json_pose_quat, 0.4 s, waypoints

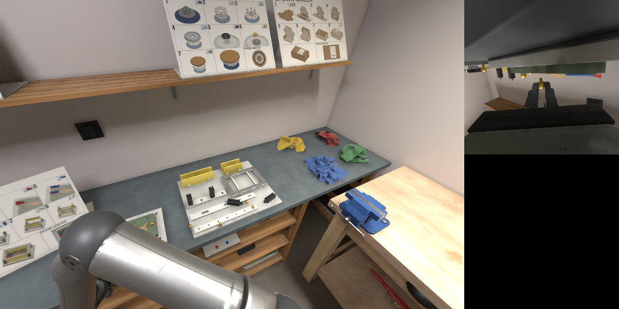R 498 312 932, 82 -54 -17, 55 83 1, 12. Base. Camera 11 114 1604, 73 -33 -60, -41 -91 0
{"arm": {"position": [0.498, 0.312, 0.932], "rotation": [0.618, 0.223, 0.731, -0.183], "gripper": 0.012}, "base": [0.000, 0.000, 0.000]}

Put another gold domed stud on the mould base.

{"arm": {"position": [0.499, 0.315, 0.929], "rotation": [0.633, 0.196, 0.730, -0.168], "gripper": 0.000}}
